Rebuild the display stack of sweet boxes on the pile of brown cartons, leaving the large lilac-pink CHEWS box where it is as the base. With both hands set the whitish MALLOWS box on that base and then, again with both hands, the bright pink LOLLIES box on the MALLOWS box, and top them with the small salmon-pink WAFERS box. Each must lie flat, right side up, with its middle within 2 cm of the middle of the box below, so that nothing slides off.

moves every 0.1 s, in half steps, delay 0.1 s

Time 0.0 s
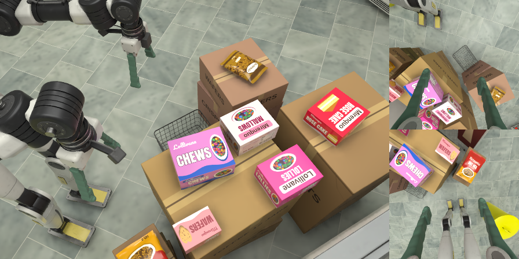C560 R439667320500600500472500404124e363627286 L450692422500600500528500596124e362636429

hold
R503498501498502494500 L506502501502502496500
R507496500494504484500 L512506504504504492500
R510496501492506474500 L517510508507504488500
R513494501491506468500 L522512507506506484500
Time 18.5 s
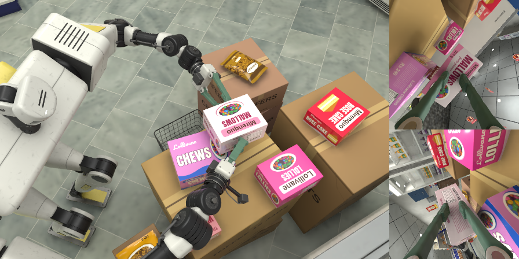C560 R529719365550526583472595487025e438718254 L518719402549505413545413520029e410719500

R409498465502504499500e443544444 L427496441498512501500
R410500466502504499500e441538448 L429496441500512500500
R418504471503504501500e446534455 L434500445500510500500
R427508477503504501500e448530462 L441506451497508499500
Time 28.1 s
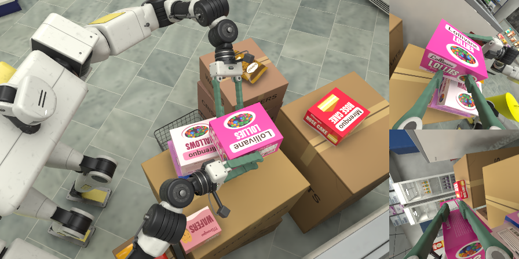C560 R536698342586524545478597491026e433724252 L519699379508555417417458464060e462683490

R397496540502502499500e461560543 L416498508498510501500
R399500539502502499500e468540521 L418504507498510501500
R403504538503502498500e484512487 L421510505497508499500
R420512535e500488461 L435516500497506499500
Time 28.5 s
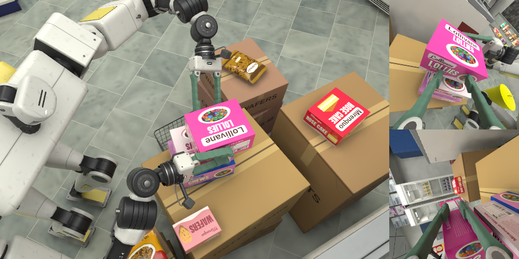C560 R516697346589524540477597492026e426735258 L501699384503556417415458469060e449678500

R441518530502496499500e512468453 L455522494
R465520526e515464461 L476522490
R478518524e514470474 L488520489498502501500
R486514522e510482486 L494516487
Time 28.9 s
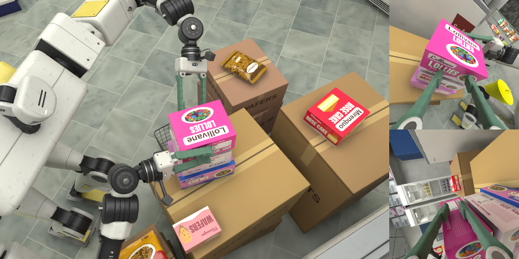C560 R504701348589524538477597493026e427730248 L491704386501556417414458471060e438672506

R490508521e507486493 L499512484
R490502521e506492498
R490498521e505496504
Re503502508
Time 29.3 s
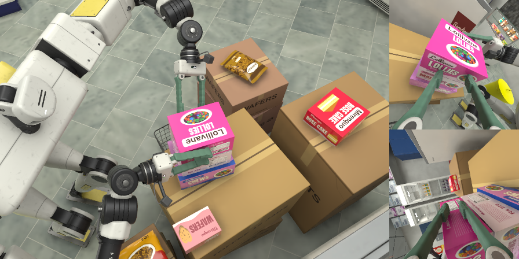C560 R504704348589524538477597493026e428727245 L490706387500556417414458471060e438672507

hold
R492498517 L499500488
R498498504 L494500502
R503498486 L489500517
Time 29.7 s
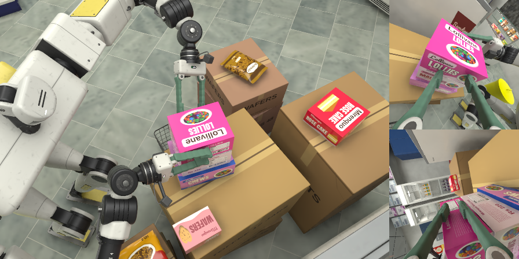C560 R503704348589524538478597493026e428727245 L490706387501556417414458471060e437671507

R510506472495496496500 L490500528
R512518468488494493500 L495500532499502503500
R510526472481492489500e487482448 L499502527499504503500
R507532478474490486500e490474446 L503502519501504504500
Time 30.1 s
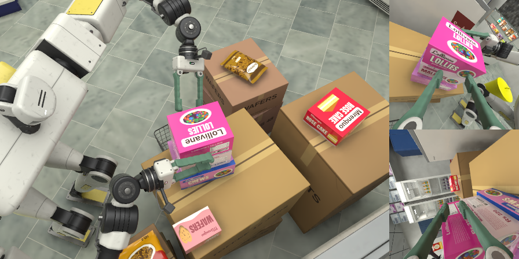C560 R505706344588523541481597488026e423731241 L488706392499555416414457472060e431665509

R507534478470488484500e489476452 L506500516501504504500
R506532479469486487507e488478457 L506500516501502504500
R504530481469486490500e492474460 L504500517501502504500
R504526481469486490522e496470462 L504500517499502503500
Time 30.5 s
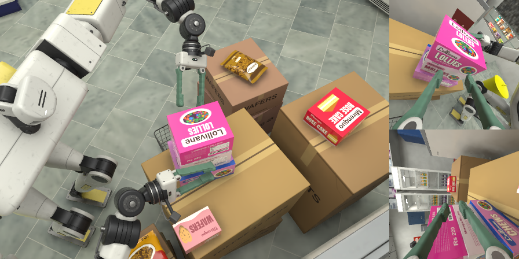C560 R506713339587522544493594466026e420726231 L489706396496555416415454474060e431665509

R506524479467486491500 L503502515499502503500
R503524479467484493524 L502502513501502504500
R503522479468484495500 L502500513
R503522479468484495521 L502500513499502503500
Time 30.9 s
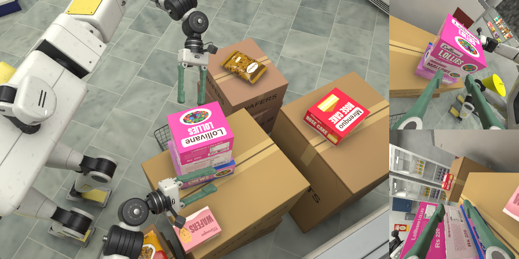C560 R507718335584527547504583444055e420719223 L490707399493555416416452476060e431665509

R501520480468484495500e509452474 L500500514499502503500
R503518479466484496522 L499502513501502504500
R503516479467484498500 L499502513
R501518480468484500522 L501500512
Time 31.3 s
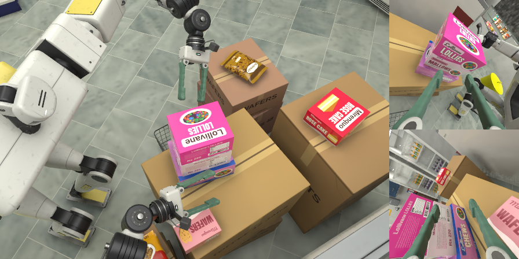C560 R508722330580535549515567427084e421709218 L490707402491554416417450477060e431665509

R500516478468484500500 L501500512501500502500
R498514479466484499519 L499500513502500503500
R499516481466484499500e521446496 L498500511
R499516481467484501500 L498500511499502503500
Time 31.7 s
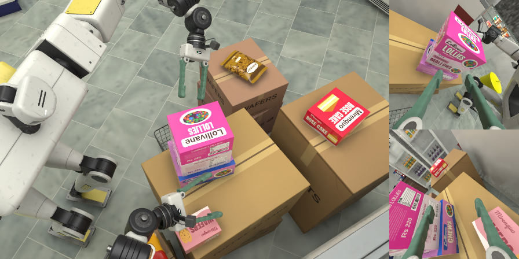C560 R508726325575546548526547415113e424700215 L490707405490555417417449476060e430664509

R500516478468484502500 L498502511499502503500
R499516481468484502500 L499502510501500502500
R498516482468484502500 L498500511501500502500
R497516481468486502500 L498500511501500502500
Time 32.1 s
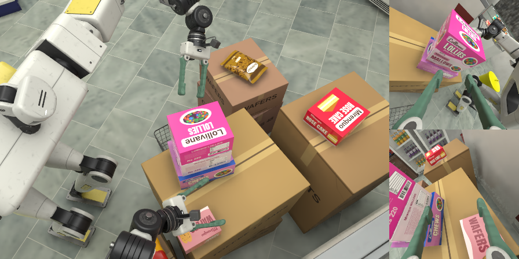C560 R507729321569557544537525411118e428691215 L490707407488555417418448477060e430663510

R498516482472488502500 L499500510501500502500
R498514487475490502500 L498500508501500502500
R499512488479492502500 L499500506501500502500
R499508491484494501500 L499500506
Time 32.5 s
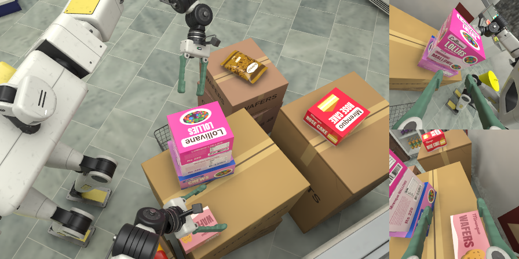C560 R507733317564567538545507411118e432684218 L489707409488555417419447477060e429663510

R499504496
hold
R500502500
hold
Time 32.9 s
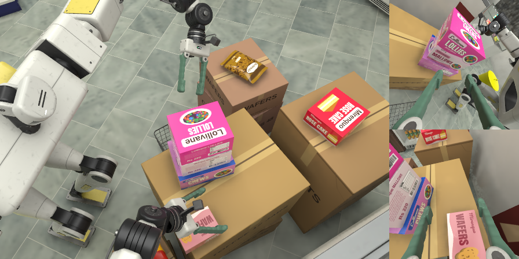C560 R507734316563570535548500412118e433682219 L489707410487555418419446476060e429662510

R499504498
R489518488e489504491
R481536475
R472548466
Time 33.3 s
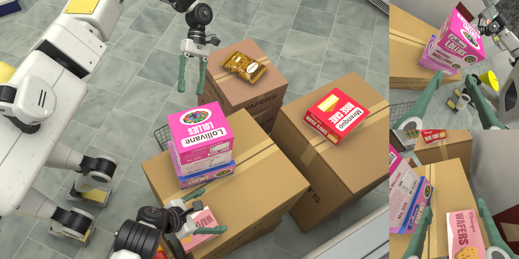C560 R506736315563570534548501412118e432682218 L489707410487555418419446476060e429662510

R468552463
R467550469
R473544477498500501500
R478534486
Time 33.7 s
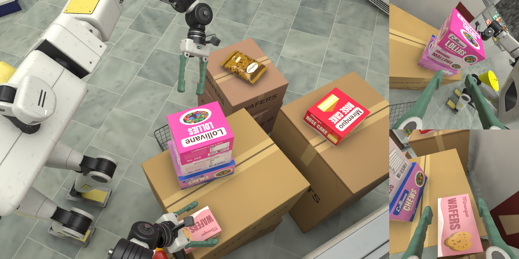C560 R500746308563570535548501412118e424690211 L489707410487555418419446476060e429662510

R484524491e484510487
R491514494
hold
hold
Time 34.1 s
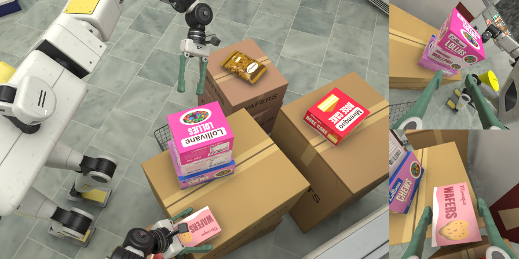C560 R496752306563570534548500412118e420693208 L489707410487555418419446476060e429662510

R499500503500500500468
hold
R500500500
hold
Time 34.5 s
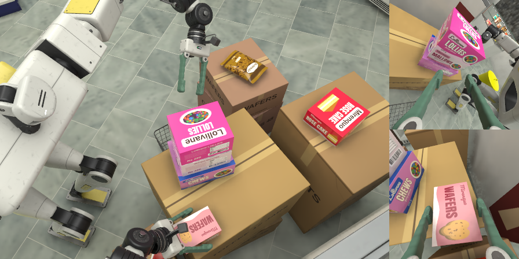C560 R496752306563570534548500412109e420693209 L489707410487555418419446476060e429662510

hold
hold
hold
hold
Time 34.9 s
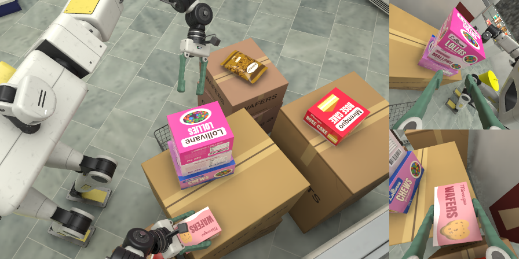C560 R496752306563570534548500412092e420693209 L489707410487555418419446476060e429662510

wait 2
R500478500500500500490
R500454500
R500434500
R500424500e519442504
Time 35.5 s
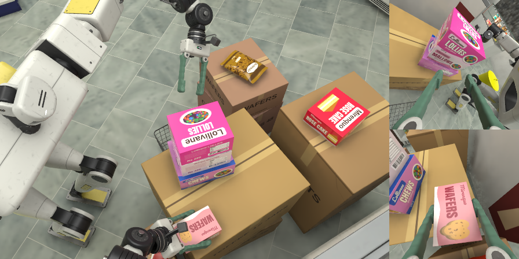C560 R496747306563570534548500412092e421690208 L489707410487555418419446476060e429662510

R500414500e519430504
R500404500500500500494e517424503
R500402500e513422506
R500404500e510424508 L500500500
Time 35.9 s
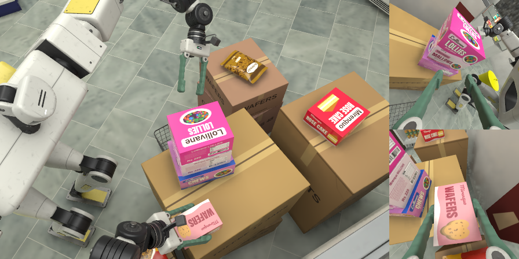C560 R496729306563570534548500412090e424677209 L489707410487555418419446476060e429662510

R500412500e506436506
R500422500e504444509
R500436500e502454506
R500446500e499458506
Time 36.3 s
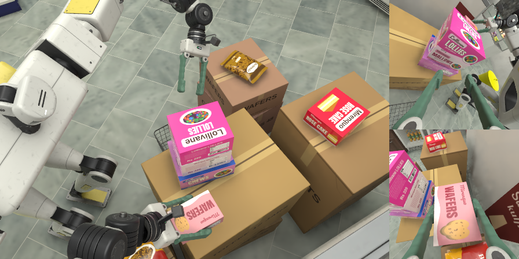C560 R496710306563570534548500412091e426662210 L489707410487555418419446476060e429662510

R500470500
hold
hold
hold
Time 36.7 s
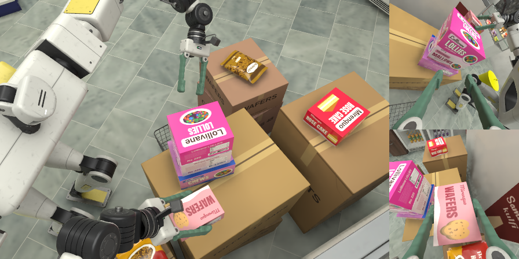C560 R496703306563570534548500412091e426657211 L489707410487555418419446476060e429662510

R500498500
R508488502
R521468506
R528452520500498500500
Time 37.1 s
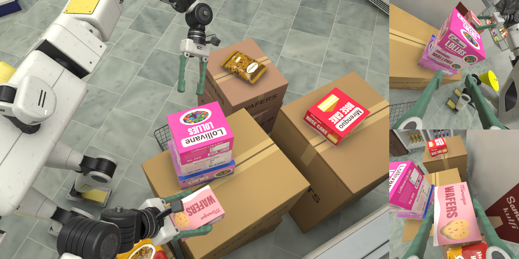C560 R496702306563570534548500412091e426657211 L489707410487555418419446476060e429662510

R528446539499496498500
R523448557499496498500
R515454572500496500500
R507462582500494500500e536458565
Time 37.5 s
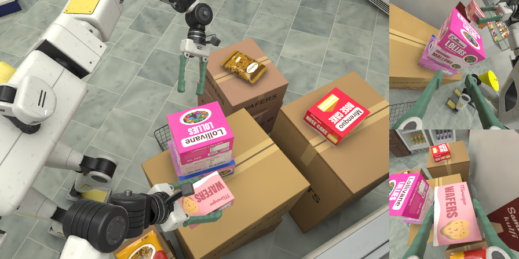C560 R502691313562570536550500413091e432650219 L489707410487555418419446476060e429662510

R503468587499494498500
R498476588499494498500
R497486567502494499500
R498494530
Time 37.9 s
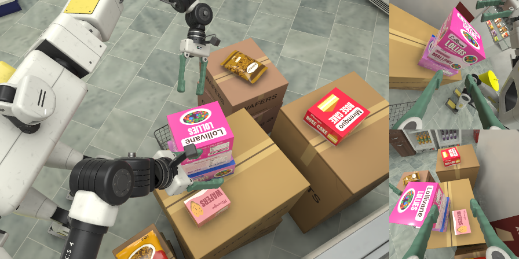C560 R503684332560570538554499416084e439642234 L489707410487555418419446476060e429662510

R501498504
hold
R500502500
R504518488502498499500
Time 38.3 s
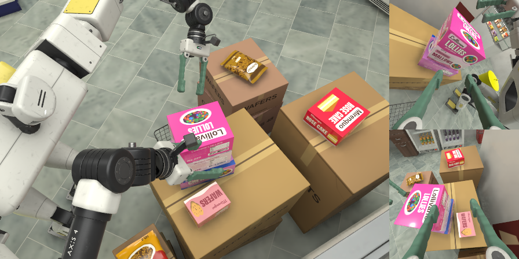C560 R503683336560570539555500416084e441641237 L489707410488555418419447476060e429662510

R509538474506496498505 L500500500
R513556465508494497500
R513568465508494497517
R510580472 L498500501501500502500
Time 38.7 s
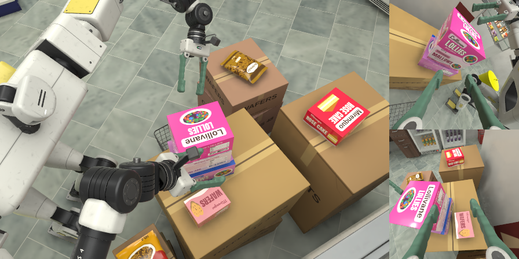C560 R505691331560568543557502418086e439651230 L489707410488555418419446476060e429662510

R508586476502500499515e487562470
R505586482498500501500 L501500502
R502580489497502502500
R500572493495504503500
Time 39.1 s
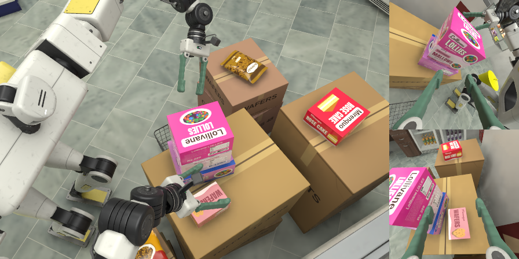C560 R506709326559567545558503419112e437665223 L489707410487556418419446476060e429662510

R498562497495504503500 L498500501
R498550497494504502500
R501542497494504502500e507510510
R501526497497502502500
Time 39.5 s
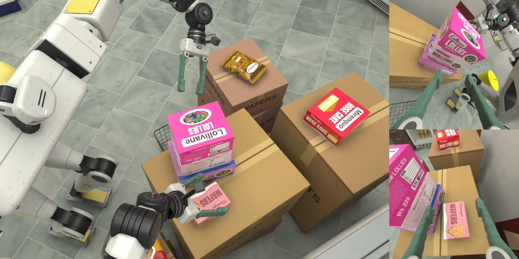C560 R506723325559570540556501417112e438673224 L489707410487556418419446476060e429662510

hold
hold
hold
R499522503500500500503
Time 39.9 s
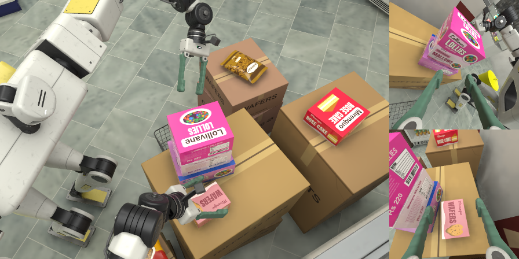C560 R506726325559571539555500417112e438673224 L489707410487556418419446476060e429662510

R497544507500500500504
R495562511
R495566511
R496568508e495542503
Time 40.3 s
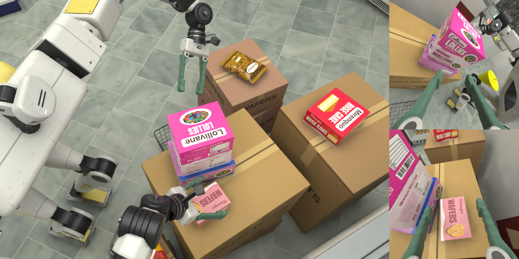C560 R506734326559571539555500417116e438679225 L489707410487556418419446476060e429662510

R498562504
R499554503
R500546500500502500500
R500536500
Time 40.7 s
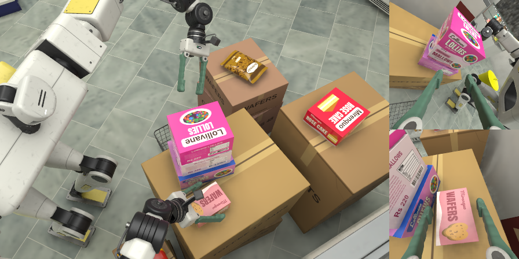C560 R505748327559571539555500417116e436688226 L489707410487556418419446476060e429662510

R500526500
R500514500
hold
hold
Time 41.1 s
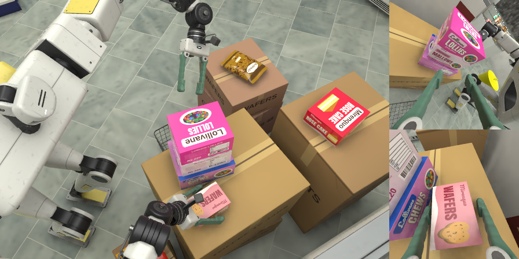C560 R505754327559571538554500416116e435693226 L489707410487556418419446476060e429662510

R500500500500500500471
hold
hold
hold
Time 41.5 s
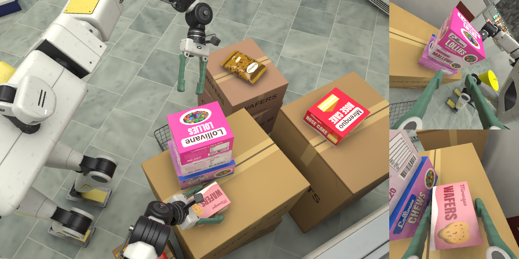C560 R505754327559571538554500416103e435693226 L489707410487556418419446476060e429662510

hold
hold
hold
hold
R500478500500500500494
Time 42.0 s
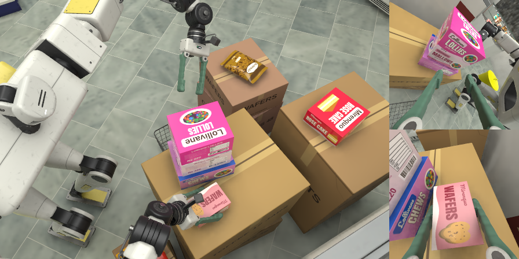C560 R505754327559571538554500416091e435693226 L489707410487556418419446476060e429662510

R500452500e509464499
R500430500e513446498
R498420501e514440500
R500408500e515434504
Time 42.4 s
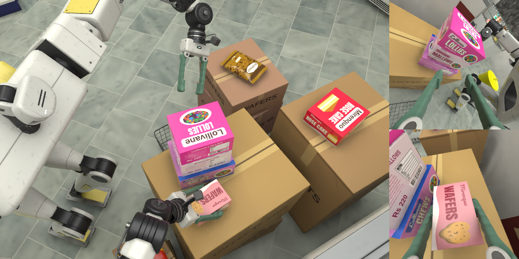C560 R505745327559571538555500416091e437687226 L489707410487556418419446476060e429662510

R501400502e514426507
R501396502e511424509
R501398502e507426507
R500408500e503432505
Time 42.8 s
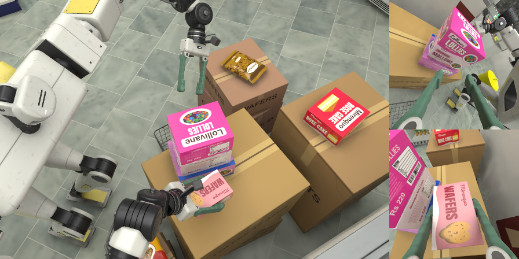C560 R505724327559571538555500416091e439672227 L489707410487556418419446476060e429662510

R500418500e501442504
R500430500e499452506
R500446500e499462506
R501470502
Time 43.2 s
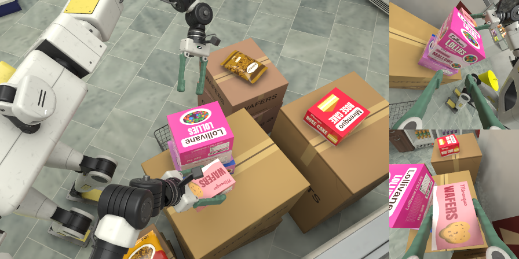C560 R505706327559571538555500416091e440659228 L489707410487556418419446476060e429662510

R500490500
hold
hold
R510480486
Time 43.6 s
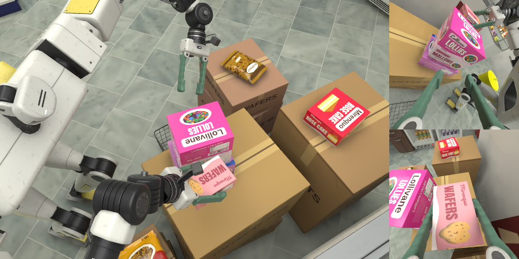C560 R505702327559571538554500416091e440656229 L489707410487556418419446476060e429662510

R520458477500498500500
R519440499500494500500
R511434534500492500500
R498444566499492498500e520458552
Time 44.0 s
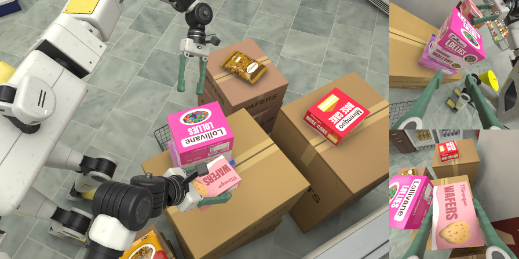C560 R508695325558571540556500417091e439653228 L489707410487556418419446476060e429662510

R488460583499492498500e521460560 Le500498500
R482472589500490500500e523468564
R480480593502490499500e522478565
R479488594502490499500e520482566
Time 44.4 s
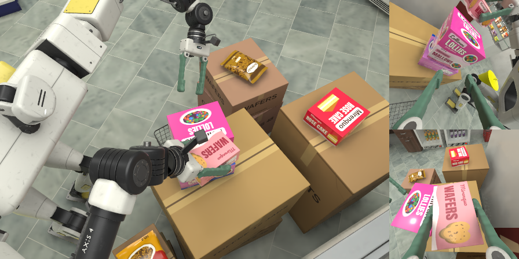C560 R506685342555572543562500421091e443644241 L489707410487556418419446476060e429662510

R477494592500490500500
R479500584500490500500
R480506574502492499500
R483518557
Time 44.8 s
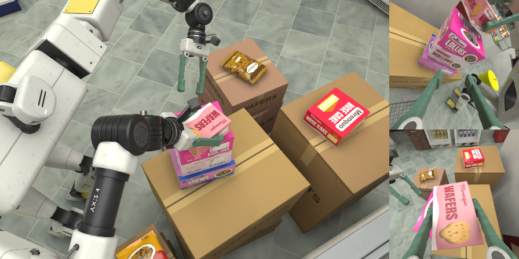C560 R502684361552571547567500426091e448641255 L489707410487556418419446476060e429662510

R489526541500498500500
R494526523500498500500
R497522509
R498514501
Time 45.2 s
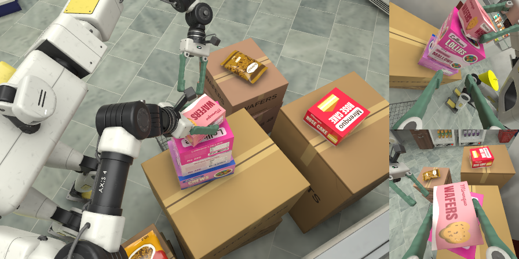C560 R499689371551571548569500428091e450643263 L489707410487556418419446476060e429662510

hold
hold
hold
R500500500
hold
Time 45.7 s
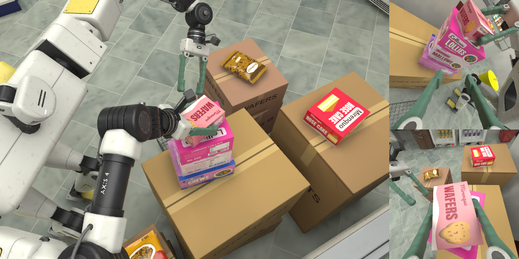C560 R499690371551571549569500428091e450645263 L489707410487556418419446476060e429662510

hold
hold
R500500500
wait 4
R500500500500500500524
hold
hold
